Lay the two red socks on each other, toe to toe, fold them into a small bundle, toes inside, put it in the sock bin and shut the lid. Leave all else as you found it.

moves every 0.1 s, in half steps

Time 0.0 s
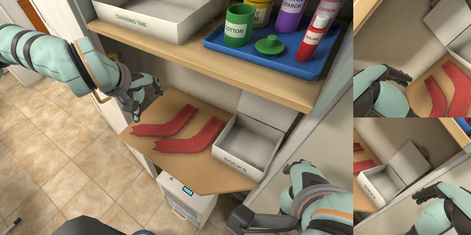C551 R540583274500600500550500587080t513490603i518589604m503590605e538524181 L478585331500600500450500413081t513510603i518411604m503411605e398545342

R497496498 L497498498
E507510
E523535
E541563
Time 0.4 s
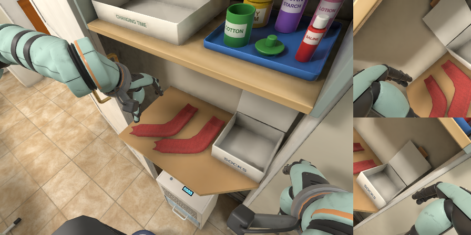C551 R540583274500600500550500587080t513490603i518589604m503590605e538524181 L478585331500600500450500413081t513510603i518411604m503411605e398545342

E552579
L497496500 E548573
E532548
hold
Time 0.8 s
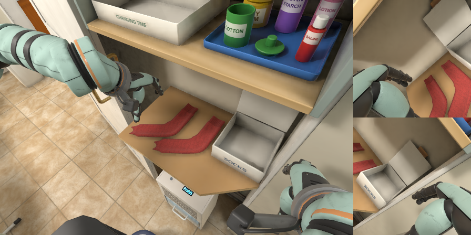C551 R540583274500600500550500587080t513490603i518589604m503590605e538524181 L478585331500600500450500413081t513510603i518411604m503411605e398545342

hold
hold
hold
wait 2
R510508493t500503501i500497501m500497500 L504514493500498500500t500497501i500503501m500503500
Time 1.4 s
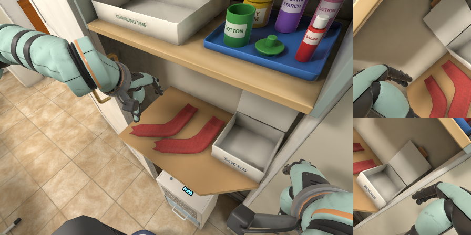C551 R540583274500600500550500587080t513490603i518589604m503590605e538524181 L478585331500600500450500413081t513510603i518411604m503411605e398545342

R524520490t500509501i500491501m500491500 L511532486500496500500t500492501i500509501m500509500
R537530486500502500500t500512501i500489501m500488500 L523552477500494500500t500488501i500511501m500512500
R544536482t500512500i500488500m500488500 L531568472500492500500t500488500i500512500m500512500
R538532482t500511500i500490500m500488500 L533578470500490500500t500489500i500510500m500512500
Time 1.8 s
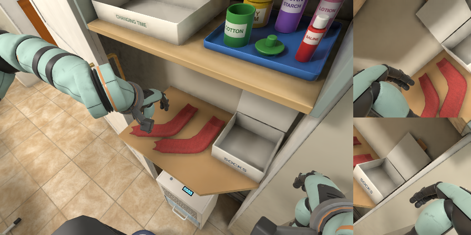C551 R548590271500600500550500586064t513501605i518577606m503578605e542529178 L483596327499600500454500411064t513499605i518423606m503422605e406549341

R527520487t500511500i500489500m500488500 L533580470500490497500i500505500m500507500e558548493
R510508493t500504500i500499500m500499500 L531578469500492497500t500491500i500506500
Rt501514499i500493500m500497500 L531578469501492499500t500498500i500501500m500502500
R496496499t500503500i500497500m500496500 L533578470501490499500t500497500i500504500m500504500
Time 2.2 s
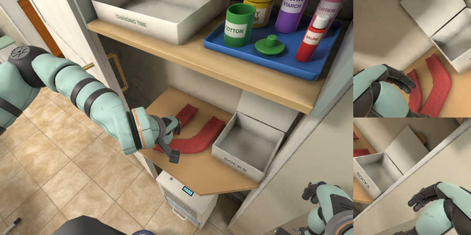C551 R551593269500600500550500586047t513511605i518570606m503571605e541530177 L491614320500600500461500408048t513490605i518430606m503429605e419558338

Rt500503500i500496500m500495500 L533580470499490499500t500490499i500506499m500505499
Rt499500500i500498500m500499500 L531576472499492499500t500499500i500502500m500502500
Rt500512498i500491499m500497499 L528572472501492499500t500494500i500504500m500503500
Rt499500500i500499500m500498500 L521554479501494499500t500504500i500499500m500500501e535546476
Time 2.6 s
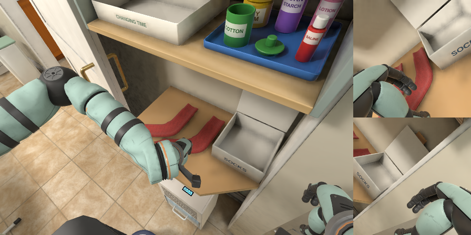C551 R552593269500600500550500586036t513516604i518564606m503567605e541530177 L498632314500600500468500405040t513486605i518433605m504433605e431569332

Rt500498500 L513534487499496499500i500499500
L504514493m500499500
hold
L497496500501500499500
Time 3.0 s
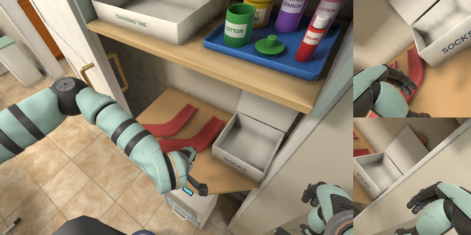C551 R551593269500600500550500586037t512515604i518565606m504565605e541530177 L501637312500600500469500405043t513489604i518433605m504433605e433573330

hold
hold
hold
R496496499 L496496499
R494494497 L493494499
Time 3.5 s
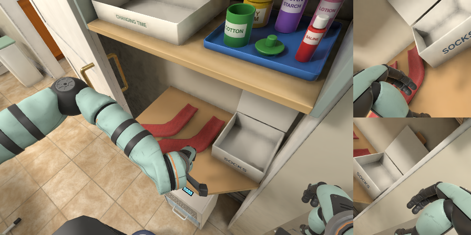C551 R551593269500600500550500586037t512515604i518565606m504565605e541530177 L501637312500600500469500405044t513489604i518433605m504433605e433573330

hold
hold
L499498499
hold
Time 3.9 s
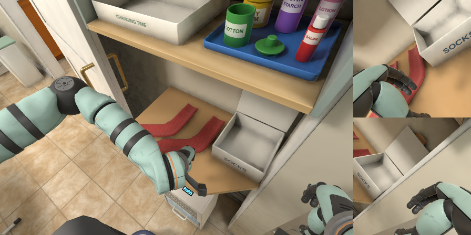C551 R551593269500600500550500586037t512515604i518565606m504565605e541530177 L500637312500600500469500405044t513489604i518433605m504433605e433573330

B501503501
B505513504
B510528508
B514540511
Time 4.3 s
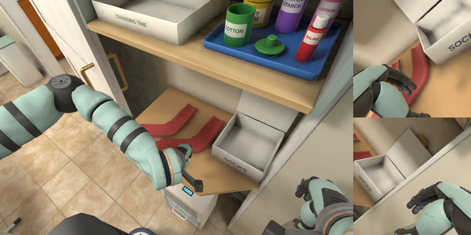C551 R548593274500600501549499587037t512515604i518565606m504565605e538530184 L496637316500600501471501404044t513489604i518433605m504433605e427573336

B517547513
R488494511 B518550514
B516546512
B513535510
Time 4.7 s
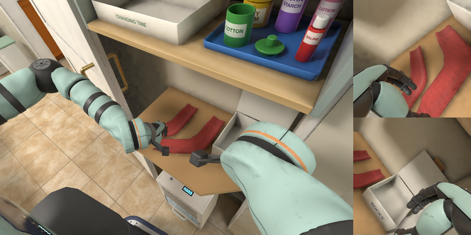C551 R529592298501600499546500589037t512515604i518565606m504565605e525530204 L476637338501600499474500403044t513489604i518433605m504433605e409573352

B508521506
hold
hold
hold
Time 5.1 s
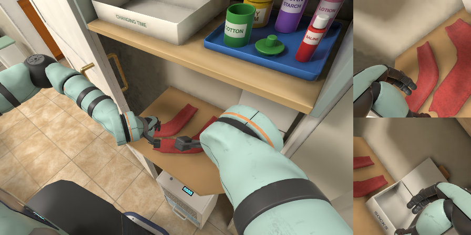C551 R526593302500600500545500589037t512515604i518565606m504565605e521529209 L472637342500600500475500403044t513489604i518433605m504433605e405573355

hold
hold
hold
hold
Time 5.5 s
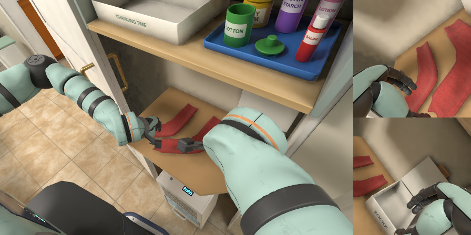C551 R526593302500600500545500589037t512515604i518565606m504565605e522530210 L472637342500600500475500403044t513489604i518433605m504433605e404573356

hold
hold
hold
R493508522505496496500 L498516501
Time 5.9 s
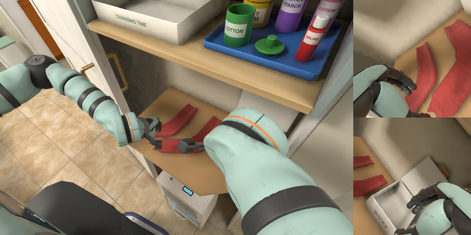C551 R526593302500600500545500589037t512515604i518565606m504565605e521530209 L473637341500600500475500403044t513489604i518433605m504433605e404573356

R490520546509490492500e576602529 L500534506
R494526551510490494500e597678534 L502532506
R497524548513492494500e572672543 L504524502
R494524548512490492500 L503518500500502500500
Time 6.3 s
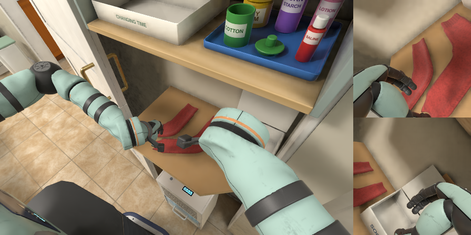C551 R526598313505600508539491592037t513515604i518565606m503565605e538559217 L474644343500600500475500403044t513489604i518433605m504433605e405578355

R490526549511488491500 L497514500
R487538564516486488500 L494506500
R489552579516486488500
R498562585507496496500
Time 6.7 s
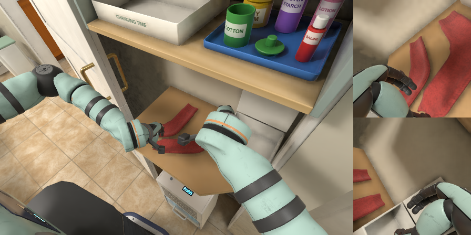C551 R525607327511598518528480594037t513514604i518565606m504565605e542581229 L473646343500600500475500403044t513489604i518433605m504433605e405580355

R502566584497508503500 L500498500
R502570581491514505500
R502572578490514506500
R504574574491514508500
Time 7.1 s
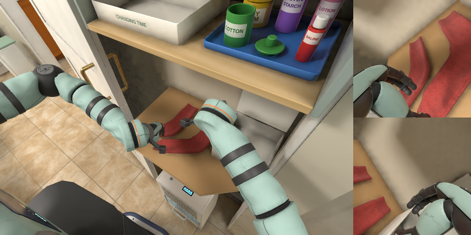C551 R526624345507599511537487592037t513514604i518565606m503565605e538596249 L474646343500600500475500403044t513489604i518433605m504433605e405580355

R506576570491516508500
R509576567490516506500
R510572563490514506500
R508558549492512507500
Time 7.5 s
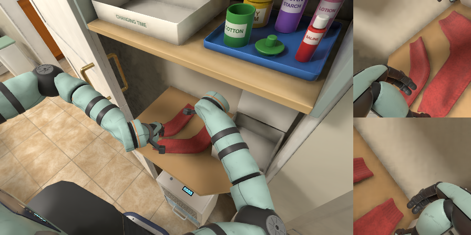C551 R528641360501600502547498588037t513514604i518565606m503565605e531604266 L474646343500600500475500403044t513489604i518433605m504433605e405580355

R505536533497508503500
R502516514500504500500
hold
hold
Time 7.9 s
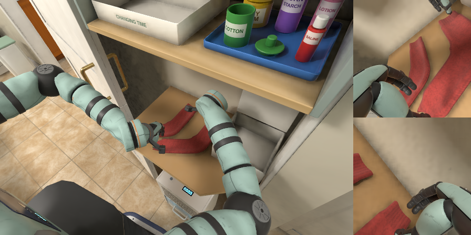C551 R529646365500600500551500586037t513515604i518565606m504565605e528606271 L474646343500600500475500403044t513489604i518433605m504433605e405580355

R499496498
R497500500 L497502500
R497518500 L497518500
R499534498 L497534500
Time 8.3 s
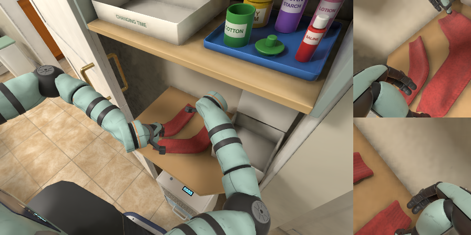C551 R529648365500600500551500586037t513515604i518565606m503565605e527607271 L474648343500600500475500403044t513489604i518433605m504433605e405581354

R499538498 L496540498
R497534500t500503500i500496500m500496500 L499534498t500496500i500503500m500503500
R495518497t500505500i500494500m500495500 L499518498t500495500i500505500m500505500
R495502494i500494500m500495500 L496504498t500495500i500505500m500505500
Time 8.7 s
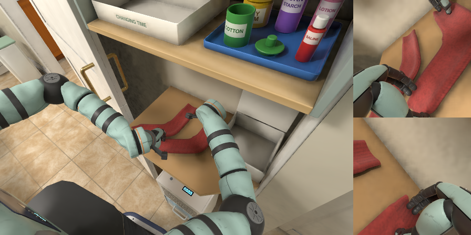C551 R529656365500600500551500586033t513516604i518562606m504562605e525610270 L474656343500600500475500403039t513487604i518435605m504435605e405586353

R495498494t500504500i500494500m500495500 Lt500495500i500505500m500505500
R496498493t500504500i500494500m500495500 Lt500496500i500505500m500505500
R496498493i500493500m500495500 Lt500496500i500505500m500505500
R495498494t500504500i500493500m500495500 Lt500496500i500505500m500505500
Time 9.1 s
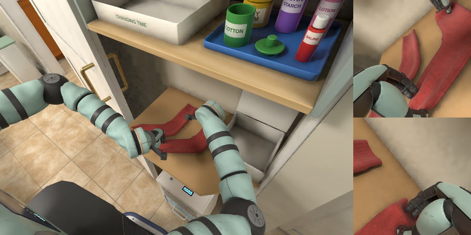C551 R528656364500600501551499586022t513521604i518555606m504556605e526610269 L474656343500600500475500403028t513482604i518441605m504441605e405586353

R493498492t500504500i500493499m500495500 Lt500496500i500505500m500505500
R493498492t500504500i500493499m500495500 Lt500496500i500505500m500505500
R495498494t500504500i500494500m500495500 Lt500496500i500506500m500505500
R495498494t500504500i500495500m500495500 Lt500496500i500506500m500505500
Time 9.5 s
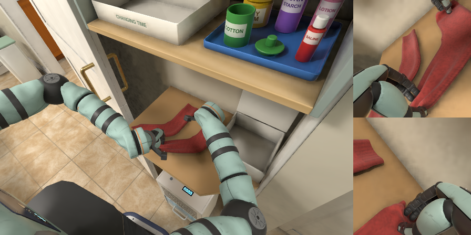C551 R528656363500600500551499586011t513525604i518547605m504550605e526610268 L474656343500600500475500403018t513478604i518446606m504447605e405586353

R493498492t500504500i500495500m500495500 Lt500496500i500506500m500505500
R493498492t500504500i500494499m500495500 Lt500496500i500506500m500505500
R495498494t500504500i500494499m500495500 Lt499495500i500506500m500505500
R495498494t499505500i500494499m500495500 Lt499495500i500507500m500505500
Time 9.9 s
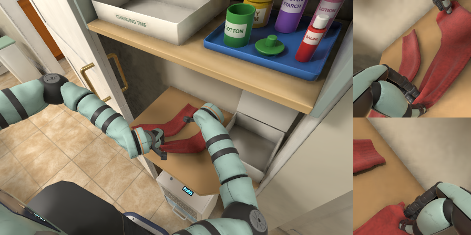C551 R527656361500600501551499586002t513529605i518543606m504545606e526611267 L474656343500600500475500403008t513473605i518453606m504453606e405586353

R496496495t499505500m500494500 L497494500t500495500i500507499m500505500
R497488497t500507500m500494500 L497486500t500495500i500507498m500506500
R499466498t500506498m500498498 L499466498t500493499m500506499
R499444498t501512496i499493497m500496497 L499444498t500494499i500503499
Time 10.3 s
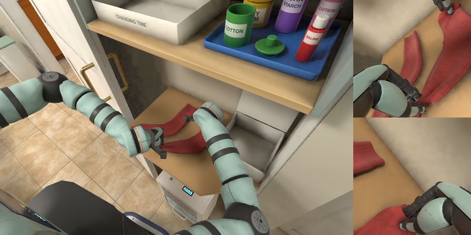C551 R527653361500600500551500586000t512529606i518542605m503541607e527610267 L474652343500600500475500403002t512472606i518458606m503457606e405584354

R497434500t502516495i498490496m501494497 L497436500t501491497i499505498m500503498
R497440500 L497442500t501487496i499508497m500504498
R497466500 L496466498t501484495i498510496m500505497
R497488500t502516495m500495497 L497488500
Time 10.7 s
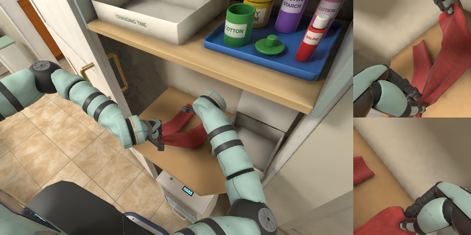C551 R527642361500600501551499586000t512530606i517541605m504540606e529605268 L473642343500600500475500403001t513471605i518457606m503458606e405577355

Ri499490496
hold
hold
hold
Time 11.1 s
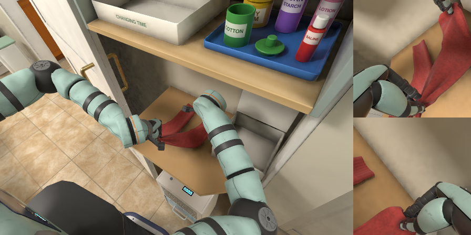C551 R527642361500600500551500586000t512530606i517541605m504540606e529605268 L474642343500600500475500403001t512471605i517457606m502458606e405577355

hold
hold
hold
hold
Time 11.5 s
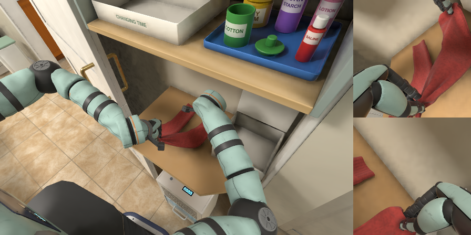C551 R527642361500600500551500586000t512530606i517541605m504540606e529605268 L474642343500600500475500403001t512471605i517457606m502458606e405577355

hold
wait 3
R478496509 L478496509
R459496520 L459496520
R441496533 L441498533
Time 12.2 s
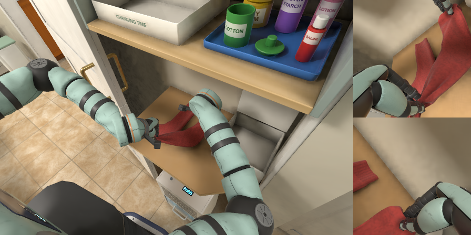C551 R523642363500600500551500586000t512530606i517541605m504540606e528606271 L470641345500600500475500403001t512471605i517457606m502458606e401576358

R429496541 L429498541
R426496544 L426498544
R429500541 L431502542
R443510535 L445514535
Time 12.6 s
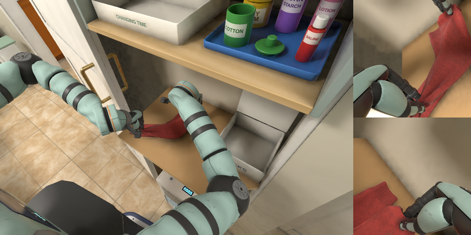C551 R508642373500600500551500586000t512530606i517541605m504540606e519608282 L455642355501600500475500403001t512471605i517457606m502458606e385575365

R460522527 L460524527501498501500
R476532521 L475534522
R486538518 L486538518
R491540514 L490538516
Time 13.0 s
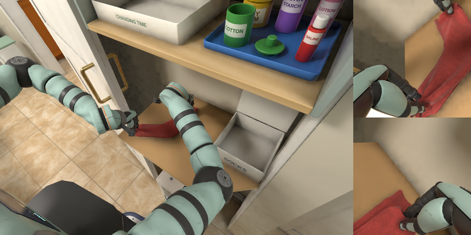C551 R501649379500600500551500586000t512530606i517541605m504540606e513610287 L449650360500600500475500403001t512471605i517457606m502458606e379580366

R492534512i499491496 L492534512t502485495i500510496
R497518508t502508497i500499499m500503499 L494518505t501493497i501503499m501497499
R500502506503500497500t501493499i501514502m499513500 L497504500t501506499i501488501m501489500
R503498503t501483499i501524501m500523501 L499496498t500516499i500480500m500479500
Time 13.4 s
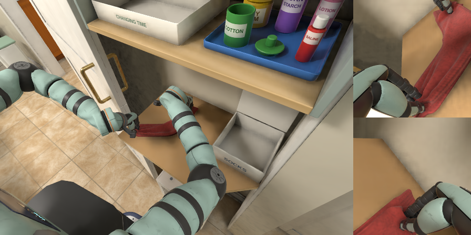C551 R501654381501600501551499586001t512530605i517543605m504544605e510611289 L448655362500600500475500403003t512471605i518455606m503454605e377583366

R503498503504500499500t501481499i501522500m500522500 Lt500519500i499477499m501482500
R503496503504500499500i500516499 Lt500514500m500487500
R503496503503500497500t500494500m500507499 Lt500506499i500492499m500492499
R503496503503500497500t500498500 Lt500501500i500498500
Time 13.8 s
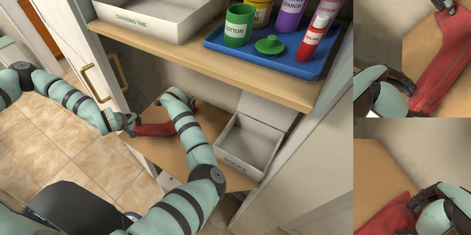C551 R502655382502600503551496586041t513512604i518566605m503565605e510611289 L448654362500600500475500403041t512488604i517433605m503436606e377583366

R501496504504500499500 L499496498
R502496506504500499500
R503496503503500497500
R503498503503500497500 L499496498
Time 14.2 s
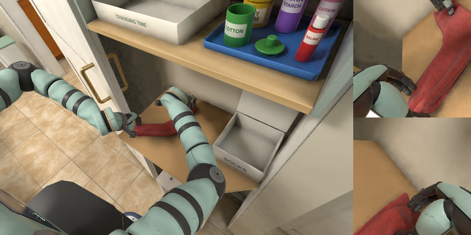C551 R502654384503600506551493586042t513512604i518567605m503567605e510611289 L448654362500600500475500403042t512488605i517433605m503433605e377583366

R503498503503500497500
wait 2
R499496498
Rt500501500
R499494498t500499500i500502500m500502500 L500492497
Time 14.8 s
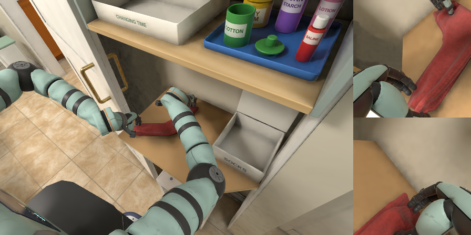C551 R503655385504600507550492586042t513512604i518567605m503567605e510611289 L448654363500600500475500403042t512488605i517433605m503433605e377583366

R499478498t500498500 L500470497
R497458497e510482505 L497446500500502500500
R496450495502500499500t500499500e511480504 L491434502500506500500
R490452495500498500500e508484503 L486432505500512500500
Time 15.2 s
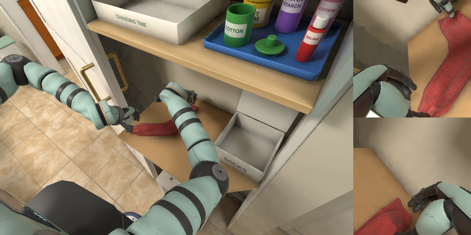C551 R503648384505600507550491586046t512510604i518569605m503568605e512608290 L447645363500600500473500404042t512488605i517433605m503433605e375577367

R482460492498484501500 L481444509500522500500
R474470486497470500500 L478458511500530500500
R463480479497456500500 L477464513500534500500
R452488473496446501500 L475468514500534500500
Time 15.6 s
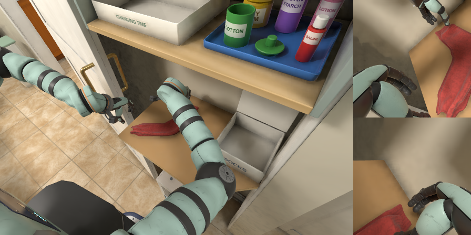C551 R497641382503600507531493595046t512510604i518569605m503568605e516606287 L443635366500600501454501411042t512488605i517433605m503433605e364571369

R447490470493442501500 L475470514498534501500
R447492470493440501500 L475470514498534501500
R445494471494440502500 L474468515500534500500
R444496472494440502500 L474468515500534500500
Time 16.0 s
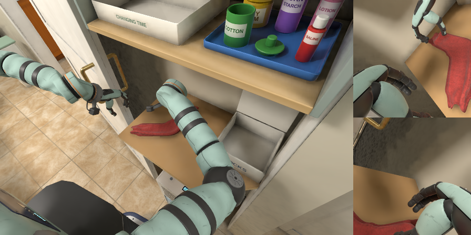C551 R485640376501600503487497599046t512510604i518569605m503568605e519605285 L437628369500600500432500426042t512488605i517433605m503433605e350567368

R442498474496440501500 L472470514500534500500
R442500474496440501500 L474470513500534500500
R441502475496440501500 L475468514500534500500
R439504476498442501500 L475468514500534500500
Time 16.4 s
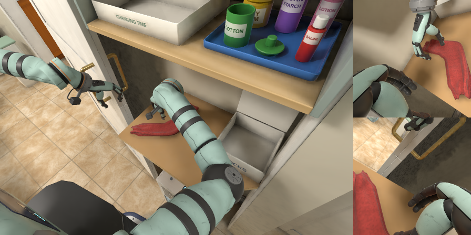C551 R472641371501600500445500583046t512510604i518569605m503568605e518604287 L432622373500600500416500447042t512488605i517433605m503433605e339562365

R438508478498442501500 L478474511500528500500
R436510479498440501500 L485480508500520500500
R437510480500440500500 L493488504500512500500
R440510481501442502500
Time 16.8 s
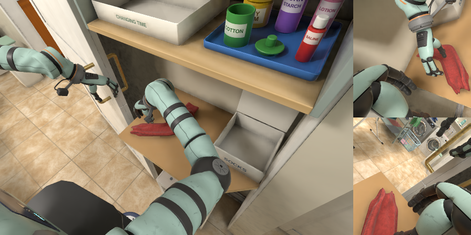C551 R458643366501600500414500551046t512510604i518569605m503568605e512605292 L428618375500600500408501461042t512488605i517433605m503433605e334560363

R442510479500444503500
R446508481500450500500
R460504485500462500500
R475502490500476500500
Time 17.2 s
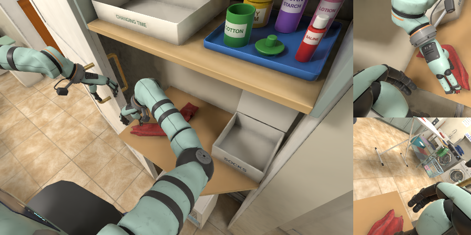C551 R447646363500600500401500516046t512510604i518569605m503568605e503606298 L428618375500600500408500461042t512488605i517433605m503433605e334560363

R489500494500488500500
hold
hold
hold
hold
